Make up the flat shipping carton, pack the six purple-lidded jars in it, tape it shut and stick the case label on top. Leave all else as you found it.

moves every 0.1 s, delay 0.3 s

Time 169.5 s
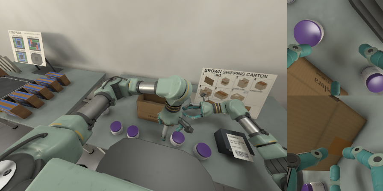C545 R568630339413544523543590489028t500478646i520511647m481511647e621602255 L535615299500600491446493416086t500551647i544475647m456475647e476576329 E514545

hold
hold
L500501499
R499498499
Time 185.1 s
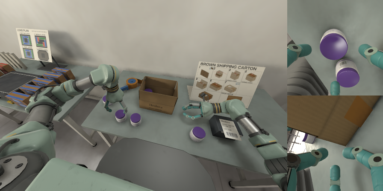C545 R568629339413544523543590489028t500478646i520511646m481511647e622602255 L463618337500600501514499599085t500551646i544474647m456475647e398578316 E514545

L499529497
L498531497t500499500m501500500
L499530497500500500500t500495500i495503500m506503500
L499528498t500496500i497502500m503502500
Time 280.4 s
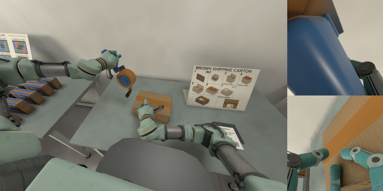C545 R504620346496536593501593464024t500480647i517510646m483510646e576607289 L469560391541512590421554529023t500499637i468520585m515512593e383539305 E514545

Rm504511500 L566465483500500508500t500497498
L566465483500500508500
Ri501519501 L566466483500500508500e566452512
L567468483500500508500t500497498
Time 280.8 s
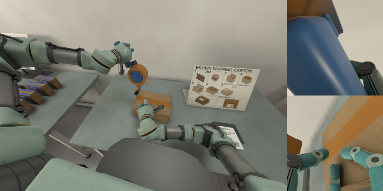C545 R504620346496537593501593463024t500480647i518509647m483510647e576607289 L488550386541514590417547530023t500498637i468521585m515513592e397527314 E514545

L569473482500500508500
L570479482500500509500t500497499
Ri501520501m504512500 L572488481500500509500e577470500
L572496481500500509500e579476498
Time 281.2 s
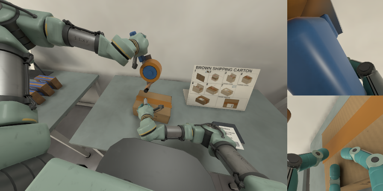C545 R504620346496537593501593463024t500480647i517509647m483509647e576607289 L508540381539516590413539531023t500499637i468521585m515513592e416512319 E514545

L571508481500500508500e580485498
L569517482500500508500t500498498
L565528483500500508500
Ri501520501 L562536484500500508500t500498498
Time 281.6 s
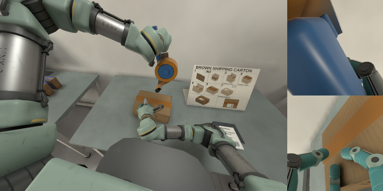C545 R503620346496537593501593463024t500480647i517509647m482510647e575607289 L529536376538519591410531531023t500499637i468521585m515513592e438502319 E514545

L557544484500501507500t500497498
L553549485499501507500t500497498i550468431
Rm505512499 L549553486499501506500t500498500e560532500
R501513498i501521501 L546555487499501506500t500498500e558535498
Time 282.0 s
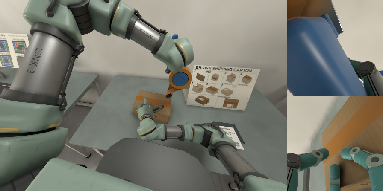C545 R503620346496537593501593463024t500480647i517509647m482510647e575607289 L549545371536521591408523531023t500499636i468521585m515513592e462502319 E514545

L542556488500500505500
L537556489500501505500e544547502
L526552492e528551508
L514546495
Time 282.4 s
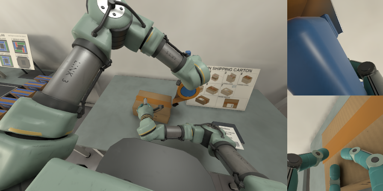C545 R503620346496537593501593463024t500480647i517509647m483510646e575607289 L564561367535523591407516532023t500498637i468521585m515513592e481511319 E514545

L505532497t500498499
Rm505513500
Lt500496498
Lt500497499
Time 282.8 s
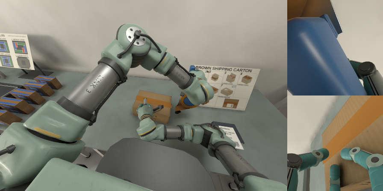C545 R503620346496536593501593464024t500480647i517509647m482510646e574607289 L572577365535523591406513532023t500498637i468521585m515513592e492526321 E514545

Ri501522501
L499499500t500498499
Rm506513501 L498499500
L491500503499499501500t500498499
Rm506513500 L484501505499500503500
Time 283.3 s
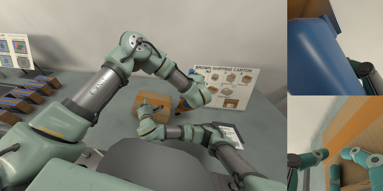C545 R503620346496536593501593464024t500480647i517509647m482510646e575607289 L572580364535523591406513533023t500499637i468521585m515512592e493530321 E514545

L479502507501501508500
L478501506503502514500t500498498
Ri501523500 L481501505505503518500e488494504
L486501503506504521500t500498498e490498504
Rm506513499 L489500503506504521500t500498499e493499503
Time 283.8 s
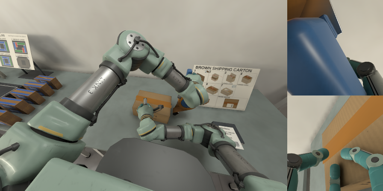C545 R503620346496536593501593464024t500480647i517509647m483510647e575607289 L569581366534524591406511533023t500499637i468521585m515513592e490529323 E514545

L493499502505504519500t500502501
L495498501503503514500i550468431
R501513498i502523501 Lt500502500
L496498500
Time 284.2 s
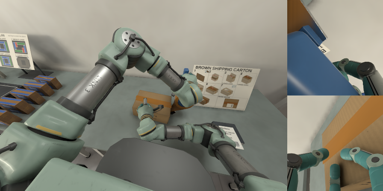C545 R503620346496536593501593464023t500480647i516509646m483510647e575607289 L564582367533524591407491535025t500497635i468521585m514513592e488528324 E514545

Ri503524502 Lt500500499
Lt500501501m482485435
Lm479483434
Rm505513499 L496497500t500501501m481484435
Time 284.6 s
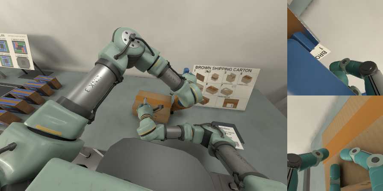C545 R503620346496536593501593464023t500480647i516509646m483510647e574607289 L564581367532524592408484536023t500499635i467521585m514512592e488528324 E514545

Ri503524502 L496490497502502506500m482484435
L494481494503502504500m479483434
L492472492504501503500m480484434
Ri504524501 L490467492505501502500i550468431m481485435
L489465491505501501500m483485434
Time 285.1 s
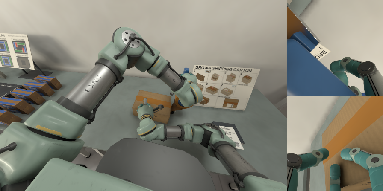C545 R503620346496536593501593464023t500480647i516510647m483510646e574607289 L564581367532524592408485536022t500500636i467521585m514512592e488528324 E514545

L488466492505501499500m479483434
L487471493503501496500m481484435e487480497
L485476494502500494500m482485435e486484499
Rm504513500 L482486497500500493500m479482434
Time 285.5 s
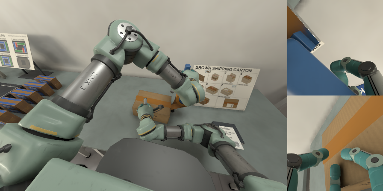C545 R503620346496536593501593464023t500480647i516510647m483510646e574608289 L562572364532519593407486535023t500500636i467521585m514512592e486523323 E514545

L479493500500500493500t500501501m480483434
Ri504523501 L476501503499500494500m481484435
Rm503513501 L473505506499500495500m483485434
L471505507498500496500m479483434
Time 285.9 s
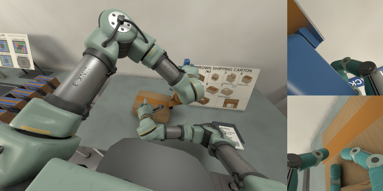C545 R503620346496536593501593464023t500480647i517510647m484510646e575607289 L558564363533513594406492534023t500500636i467521584m514513591e481518323 E514545

L469503509498500496500t500499499m481483435
L467504509498500495500m482484435e466501510
L464504511498500494500m479482434e464502509
Rm502513500 L458504512497500493500t500499499m480482434e457502509
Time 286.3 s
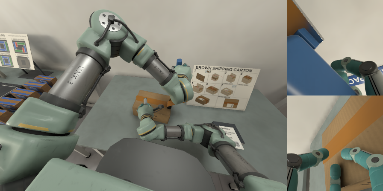C545 R503620346496536593501593464023t500480647i517510647m484510646e575607289 L551565364533512594406497534024t500501637i467521584m514513591e475519325 E514545

L452504514497500493500t500499500m481484435e449505509
L446505516497500492500m483485434e442507508
Rm502513501 L443506517497500492500t500501501i550468431m479483434
L441507517497500492500t500501500m481483435e430519505
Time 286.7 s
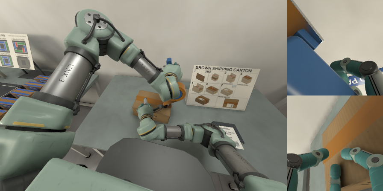C545 R503620346496536593501593464023t500480647i517510647m484510647e575607290 L541565367534512593406504534023t500500636i467521584m514513591e465519328 E514545

L439507518498500492500m482484435e425523502
L436508518497500492500m479483434e419530497
Rm501513501 L434509519497500491500m480483434e416532491
L431510520497500489500m481484435
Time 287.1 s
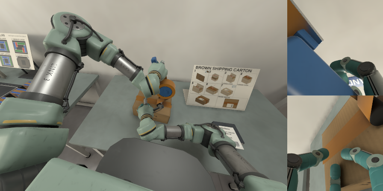C545 R503620346496536593501593464023t500480647i517510647m484510647e575607289 L525566372535512593407513534023t500500637i467521584m514512591e446521330 E514545

L430512520496500488500m483485434e414536476
Ri505523501 L429513520496501488500m480482434
L429515520496501487500m481483435
L430516520497501488500t500501501m482484435e432528461
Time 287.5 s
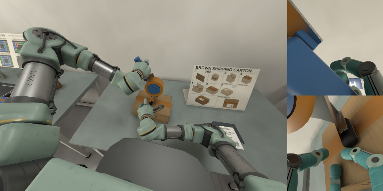C545 R504620346496536593501593464023t500480647i517510647m483510647e575607289 L503568379536510593409527532023t500500636i467521584m514512591e415532327 E514545

Rt500504499 L431515520497500488500m480482434e440522460
Rt500509497i501521501m497512501 L433512519497501491500m480483434e447515459
Rt500516495i499519501 L436510518497503494500m481484435
Rt500522493i496518500m494512501 L442508517498504497500m483485434
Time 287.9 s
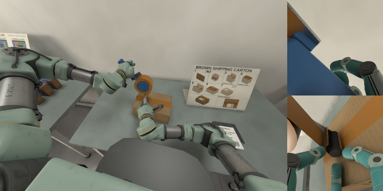C545 R503619346495536593503593464031t500470649i521512647m487512646e575607290 L483572385536508593416545529023t500501637i467521584m514512591e395543317 E514545

Rt500526492i492516499m493512502 L445505517500504501500t500499499m477482433
Rt500526491i490515499m491512503 L449500516503503506500m474480431
Rt500523491i488514498m489512504 L452497516506503510500m469478428
Rt500518492i486514498m488512504 L456495515509503511500m464476430
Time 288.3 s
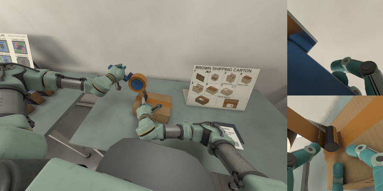C545 R501620346494536593506593464037t500466650i526515649m489512645e574606290 L471579388537508593427564524024t500501637i466521585m515512591e387549312 E514545

Rt500498501i492515499m493513503 L475500509505505505500t500499499i550468430m463475431
Rt500489505 L500512501493507489500t500499500m463475433
Rt500488505i495517499m496513502 L505508500490504479500t500501501m465476431e499506498
Rt500493503m497514502 L502503500488502471500t500501500m462475433
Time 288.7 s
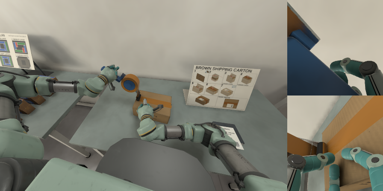C545 R504620346496537593504593464015t500493640i517510647m481509647e577607290 L457580393534504594426563524023t500500636i466521585m515512591e380552304 E514545

L499498500488501468500t500501500m463476434
Ri498519500m500514502 L498497500490500475500m463476433
Ri499519500 L499497500493500484500i550467430m461475434
Rm501514501 L501498500m462476433
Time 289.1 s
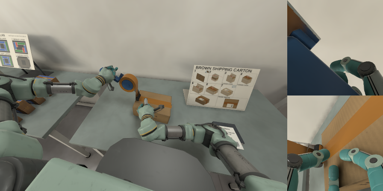C545 R504620346495537593502593463023t500481646i514509646m479509647e576607289 L457582393539505592438575522024t500500636i466521585m515512591e379553303 E514545

Ri499519501m501514501 Lm463477434
Ri500519501m502514501 Lm464478431
Ri500520501m502514501 Lm461476434
Ri501520501m503514500 L503498499499500500500t500500501m462477434
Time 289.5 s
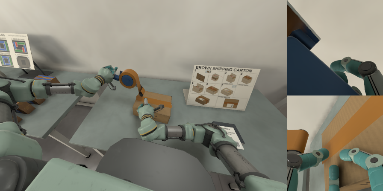C545 R504620346495537593502593463023t500480647i515509646m480509648e576607289 L456582393540504592455588516024t500500636i466521585m515512591e379555302 E514545

L514493496499500502500i550467431m462478433
Ri501520501m503514500 L529486493500501504500m460477434
Rm503514500 L546478489501501508500m461478433e522485524
Ri501520501m503514501 L557474487502501511500m462479434e531480532
Rm503514501 L564471484503501514500i549467431m462480432e537473536
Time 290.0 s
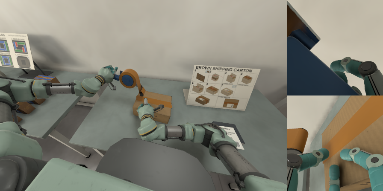C545 R504620346495537593502593463024t500480647i516509646m481510647e576607289 L457582393540504592455588516024t500500637i466521585m515511591e379555303 E514545

Rm504514501 L566470484503501516500t500500499m460479434e545471538
L567470483504501518500m461480434e549467537
Ri501520502 L567469483504501519500m469482433e554464535
Ri501520502 L568470483505502521500t500499499m475483434e559461532
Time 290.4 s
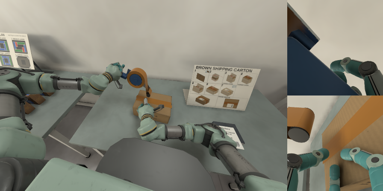C545 R504620346496537593501593463024t500480647i516509646m481510647e576607289 L472575389541505591447582519023t500500637i466521585m515511591e387550311 E514545

Rm505514500 L568469483505502522500t500499500m476483433e563459528
Ri501520501 L568469483505503522500t500500501m473481431e567455522
L569470483505503523500t500501500i549466431m469478427
Rm505513499 L569473483505503523500m464475431
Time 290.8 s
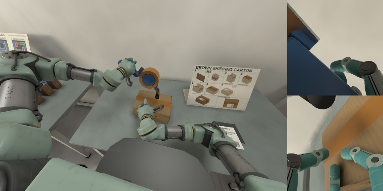C545 R504620346495537593501593463024t500480647i517510647m482510647e576607289 L492566384540508591431569524024t500500636i466521584m515511591e402540322 E514545

L570476483506503524500m464475433e575457506
L571482482506503523500e577461502
Rm505513499 L572487482506504523500m462474434e579465497
L573495481505504522500m462475433e580473494
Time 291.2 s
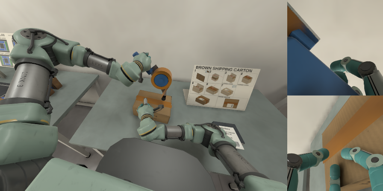C545 R503620346496537593501593463024t500480647i517510647m482510647e575607289 L513558379541512591418548531024t500500636i466522584m515512591e423527328 E514545

Ri501520500 L573502482505504522500m463476434e579481491
Rm506514500 L571513482504504521500t500500501m464477432e578492490
L568522483504504520500m461475434e575501489
L564531483504504519500t500499500m463477434
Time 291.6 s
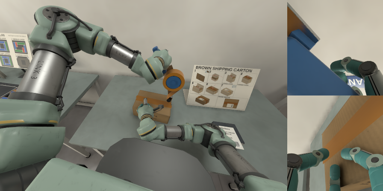C545 R503620346496537593501593463024t500480647i517510647m482510646e575607289 L534554374541515590410524537024t500501636i466522584m515512591e447516328 E514545

L560538484504504517500t500500499
L554543485503504515500t500500499m461476434
Ri502521502 L547547487502503513500t500499499m461477433
L533547491501502509500t500499499m462478434
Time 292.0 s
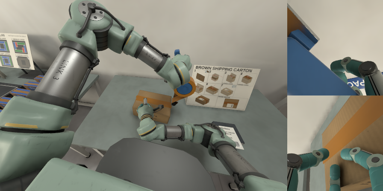C545 R503620346496537593501593463023t500480647i517509646m482510647e575607289 L555559369540519590409501541024t500500637i466522584m515512591e470515325 E514545

L520543494501502506500t500498498m463479432e522541504
L508531497500501503500t500501501m460477434e508533507
Rm507513500 Li548466431m462478434
Lm462479434
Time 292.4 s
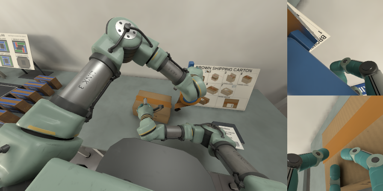C545 R503620346496536593501593464024t500480647i517510647m482510647e575607289 L571575365540521589411485544024t500499635i466521584m515511591e489527323 E514545

Ri502521501 Lt500498498m460478434
Lt500500501
Lt500500501m461479434
Rm506513499 L498499500t500501501m462480432
